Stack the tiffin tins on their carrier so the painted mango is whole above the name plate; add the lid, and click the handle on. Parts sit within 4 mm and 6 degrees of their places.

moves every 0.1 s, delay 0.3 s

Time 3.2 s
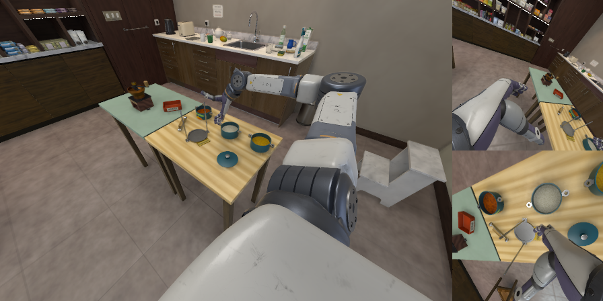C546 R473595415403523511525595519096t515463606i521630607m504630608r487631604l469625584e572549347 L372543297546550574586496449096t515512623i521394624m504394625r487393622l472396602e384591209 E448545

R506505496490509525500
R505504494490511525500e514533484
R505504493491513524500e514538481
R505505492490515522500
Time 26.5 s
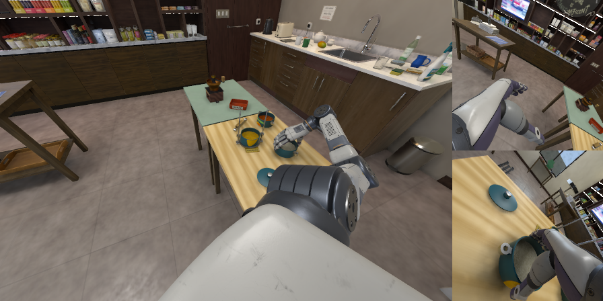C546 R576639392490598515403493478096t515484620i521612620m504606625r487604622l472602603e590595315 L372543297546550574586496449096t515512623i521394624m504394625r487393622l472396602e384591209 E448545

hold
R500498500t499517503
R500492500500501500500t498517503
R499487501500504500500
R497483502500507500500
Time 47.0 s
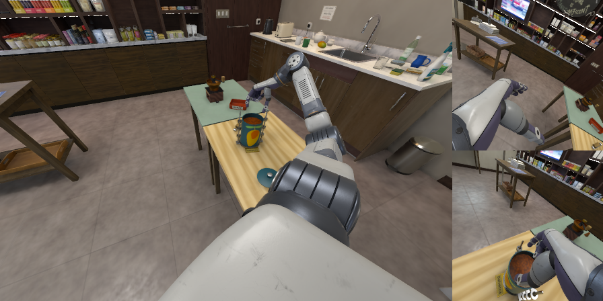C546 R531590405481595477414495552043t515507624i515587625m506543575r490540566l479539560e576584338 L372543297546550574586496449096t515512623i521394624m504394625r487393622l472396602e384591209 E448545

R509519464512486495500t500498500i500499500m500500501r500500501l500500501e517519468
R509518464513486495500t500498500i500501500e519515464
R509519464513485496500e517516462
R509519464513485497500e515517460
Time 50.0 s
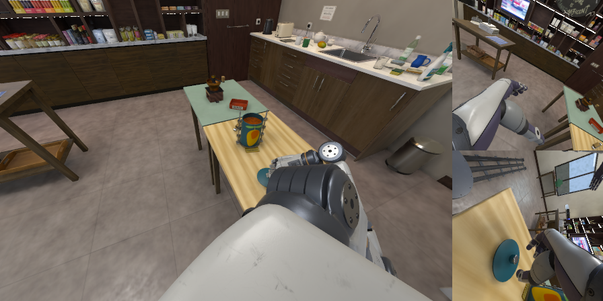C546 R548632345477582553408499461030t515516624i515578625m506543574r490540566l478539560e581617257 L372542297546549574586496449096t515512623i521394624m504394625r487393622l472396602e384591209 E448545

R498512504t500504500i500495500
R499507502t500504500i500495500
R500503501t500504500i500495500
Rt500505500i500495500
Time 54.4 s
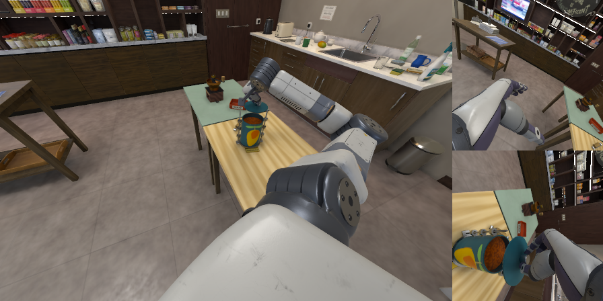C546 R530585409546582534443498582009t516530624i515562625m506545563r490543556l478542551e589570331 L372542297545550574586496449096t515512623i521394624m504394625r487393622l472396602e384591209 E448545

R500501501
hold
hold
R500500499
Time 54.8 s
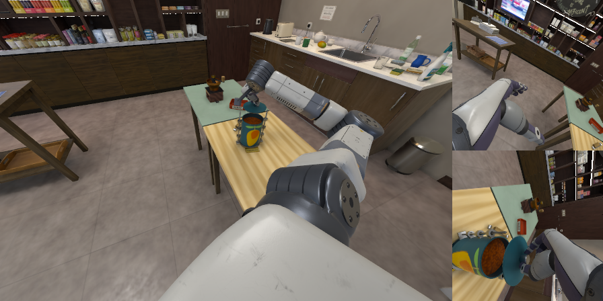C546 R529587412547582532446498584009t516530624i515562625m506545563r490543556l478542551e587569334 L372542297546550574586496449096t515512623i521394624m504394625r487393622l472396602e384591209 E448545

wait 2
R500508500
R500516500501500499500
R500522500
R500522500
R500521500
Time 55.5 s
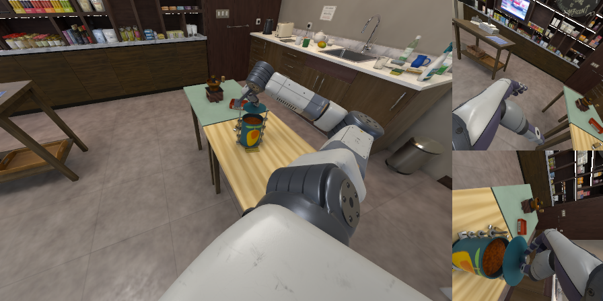C546 R529589412547582532446498584009t516530624i515562625m506545563r490543556l478542551e587569334 L372542297546549574586496449096t515512623i521394624m504394625r487393622l472396602e384591209 E448545

R500519500t501518494
R500517500
R500515500
R500511500
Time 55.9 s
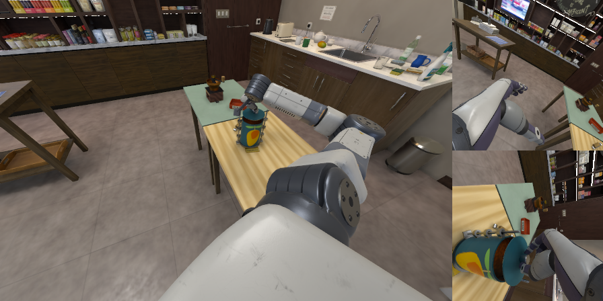C546 R529598412548581533446498584009t516530624i515562625m506545563r490543556l478542551e588571332 L372542297546550574586496449096t515512623i521394624m504394625r487393622l472396602e384591209 E448545

R500507500
hold
hold
hold
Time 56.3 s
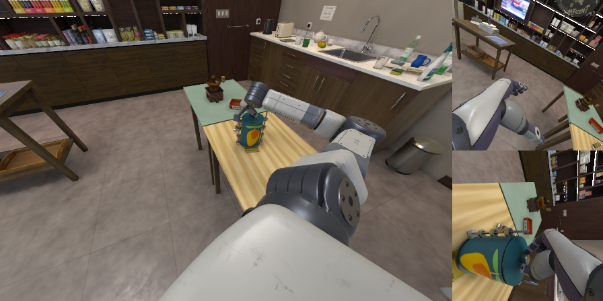C546 R529603412548581533446498584009t515530624i515562625m506545563r490543556l478542551e589572331 L372542297546550574586496449096t515512623i521394624m504394625r487393622l472396602e384591209 E448545

Rt500509498i501490497
Rt501500500i500499500
Rt500498500i500502500
R500498500t500496500i500504500
R500492500t500490500i500511500m500500502r500499502l500499501
R500484500t500478500i500523500m500499505r500498506l501497503
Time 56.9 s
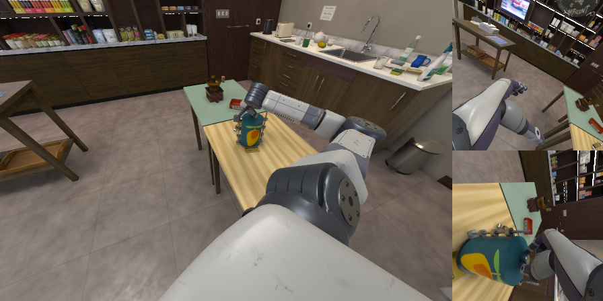C546 R529603412548581533446498584011t515528624i515563626m506545563r490543556l478542551e589572331 L372542297546550574586496449096t515512623i521394624m504394625r487393622l472396602e384591209 E448545

R500473500t500473500i500529500m500500506r500499505l500499504
R500466500t500480500i500521500m500500506r500499503l500499503e496493506
R499468500m500500506r500500502l501499505e497491506
R500476500r500500502
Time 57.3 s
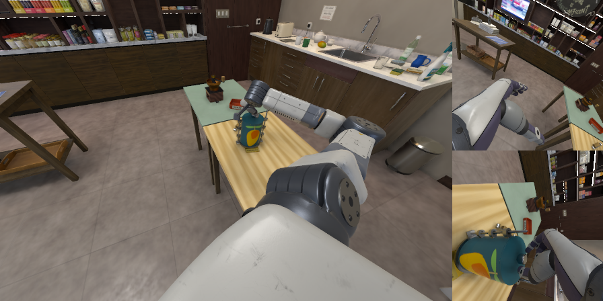C546 R529600412548582533446498584027t515518625i515575626m506544565r490541558l478541552e589572331 L372542297546550574586496449096t515512623i521394624m504394625r487393622l472396602e384591209 E448545

R500488500r500500502l501500504
R500495500m500500501r500500502l500500502
Rr500500502
Rr500500502
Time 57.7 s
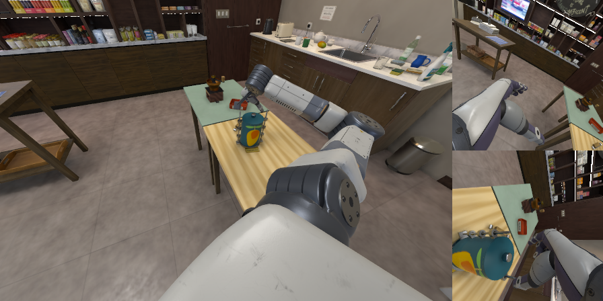C546 R529588412548581533446498584057t515498625i515596626m506544573r490541562l479539557e587569334 L372542297546549574586496449096t515512623i521394624m504394625r487393622l472396602e384591209 E448545

hold
Rr500500501 B500500503
B500500513
B500500527
B500500542
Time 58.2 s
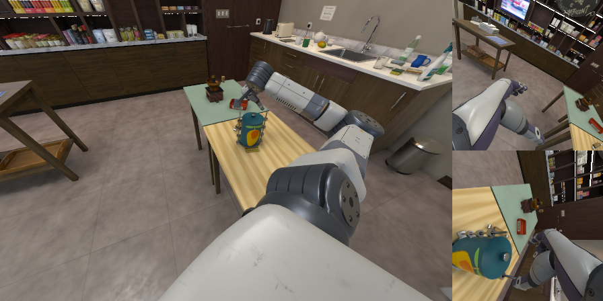C546 R529587412548581533446498584057t515498625i515596626m506544574r490541565l478539559e587569334 L372542297546550574586496449096t515512623i521394624m504394625r487393622l472396602e384591209 E448545

B500500555
B500500565
B500500572
B500500576
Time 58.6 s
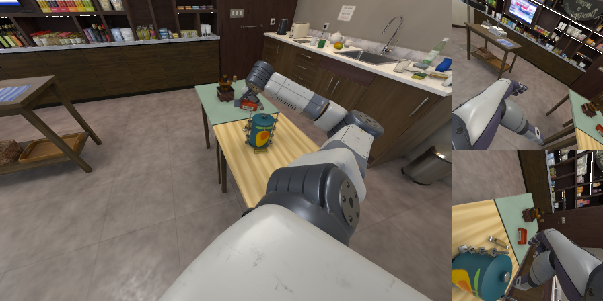C546 R529587412548582533446498584057t515498625i515596626m506544574r490541566l478539559e589569332 L372542297545550574586496449096t515512623i521394624m504394625r487393622l472396602e383591212 E448545

B500500577
B500500574
B500500570
B500500562
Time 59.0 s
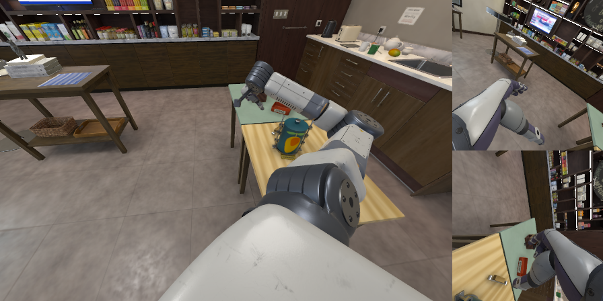C546 R529587412548581533446498584057t515498625i515596626m506544574r490541566l478539559e590569332 L372542297545549574586496449096t515512623i521394624m504394625r487393622l472396602e383591213 E448545

B500500551
B500500538
B500500524
hold
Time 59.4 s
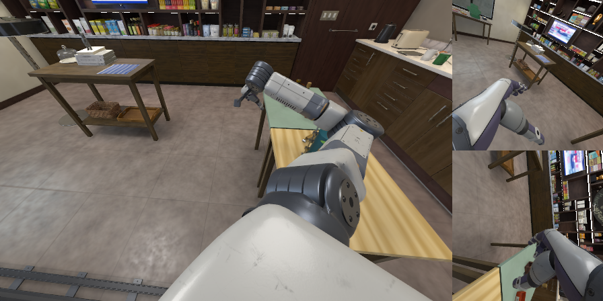C546 R529587412548581533446498584057t515498625i515596626m506544574r490541566l478539559e589569332 L372542297546549574586496449096t515512623i521394624m504394625r487393622l472396602e384591212 E448545

hold
hold
hold
hold
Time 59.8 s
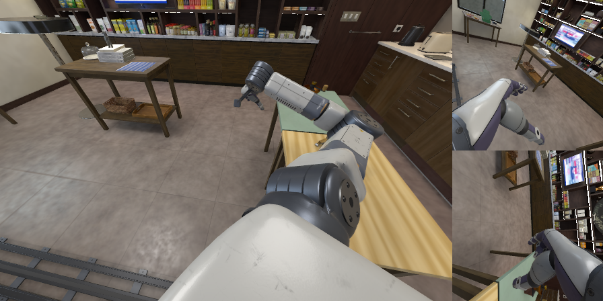C546 R529587412548581533446498584057t515498625i515596626m506544574r490541566l478539559e587569334 L372542297546549574586496449096t515512623i521394624m504394625r487393622l472396602e384591209 E448545

hold
E490497
E465489
E431479
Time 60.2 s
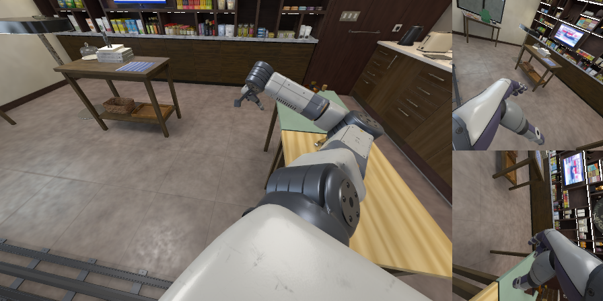C546 R529587412548581533446498584057t515498625i515596626m506544574r490541566l478539559e587569334 L372542297546549574586496449096t515512623i521394624m504394625r487393622l472396602e384591209 E448545

E403471
E391467
E400470
E430479
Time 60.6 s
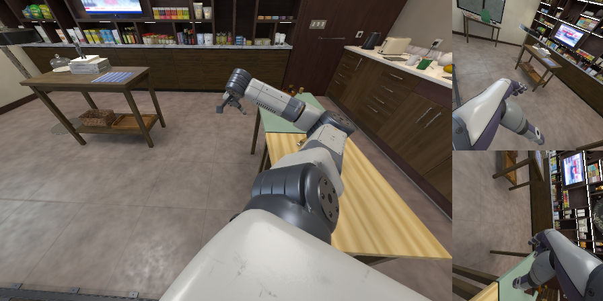C543 R500588414542581540433498574057t515498625i515596626m506544574r490541566l478539559e569570346 L363543276533550580593496464096t515512623i521394624m504394625r487393622l472396602e388592191 E439543

hold
hold
hold
hold
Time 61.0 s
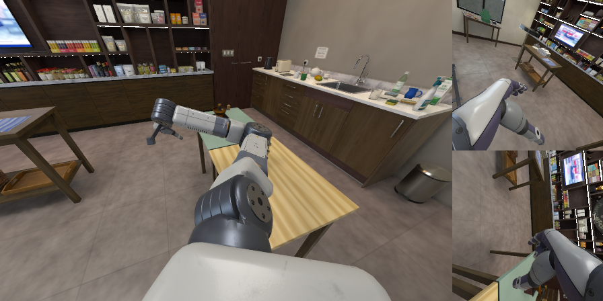C536 R426591400523581553409498542057t515498625i515596626m506544574r490541566l478539559e517573365 L355546219499550587600496503096t515512623i521394624m504394625r487393622l472396602e411595151 E416536

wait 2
R506501504499503500500
R514502508499507501500
R524504515498512502500
R532505519497515502500
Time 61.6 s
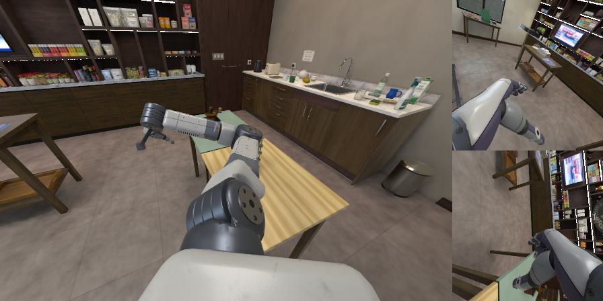C536 R423591398522581554409498540057t515498625i515596626m506544574r490541566l478539559e514573365 L355546216497550587600496505096t515512623i521394624m504394625r487393622l472396602e412595149 E415535

R537508524497518503500
R539510525497519503500
R539512526497520503500e515512492
R538513526497520503500e513510493
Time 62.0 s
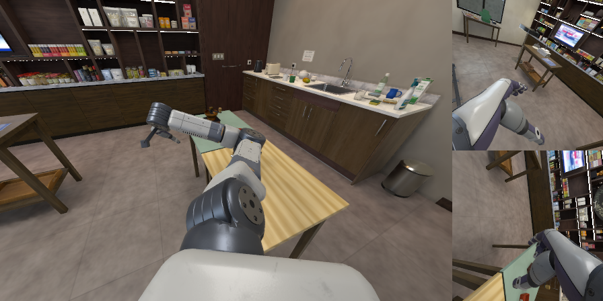C536 R431592403527583548415498553057t515498625i515596626m506544574r490541566l478539559e518577363 L355546216497549587600496505096t515512623i521394624m504394625r487393622l472396602e412595149 E415535

R538515526498520503500e512509493
R538516526498520503500
R537517526499520503500
R537518526499520504500
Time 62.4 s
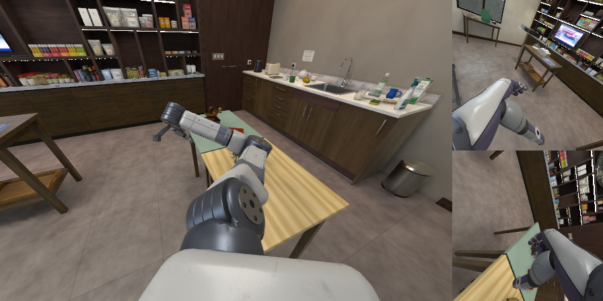C536 R449598414535587534435497576057t515498625i515596626m506544574r490541566l478539559e524583360 L355546216497549587600496505096t515512623i521394624m504394625r487393622l472396602e412595149 E415535

R537519526500520504500
R537519526500519503500
R537520527500520503500e503503497
R536521527500520503500
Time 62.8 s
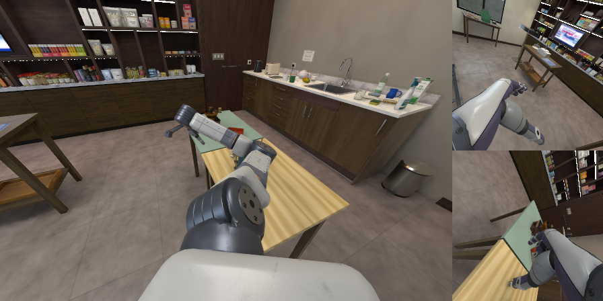C536 R464605424538590522458496591057t515498625i515596626m506544574r490541566l478539559e527587357 L355546216497549587600496505096t515512623i521394624m504394625r487393622l472396602e412595149 E415535

R535522527500520503500
R535523526500520502500
R535523526501520502500
R535523526501520502500
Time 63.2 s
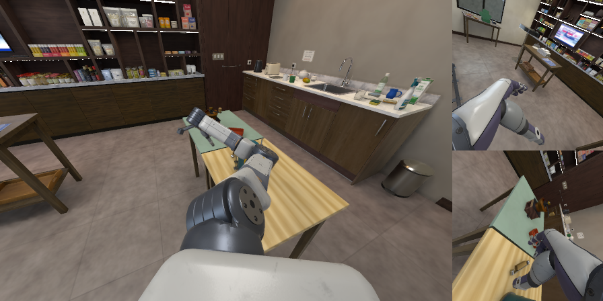C536 R477612433539591512481495598057t515498625i515596626m506544574r490541566l478539559e528589356 L355547216497549587600496505096t515512623i521394624m504394625r487393622l472396602e413595149 E415535

R535524527501520502500
R534524526501519502500e488495507
R534524526502519502500e486492509
R532524525502519502500
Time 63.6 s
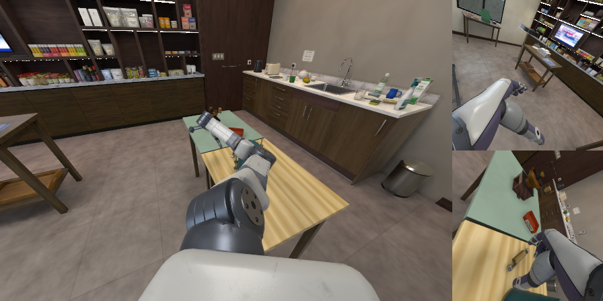C536 R492622444537593500512495599057t515498625i515596626m506544574r490541566l478539559e524590357 L355547216497550587600496505096t515512623i521394624m504394625r487393622l472396602e413595149 E415535

R528522523502518502500
R524519520501515501500
R517514514501511501500
R512509510501507500500
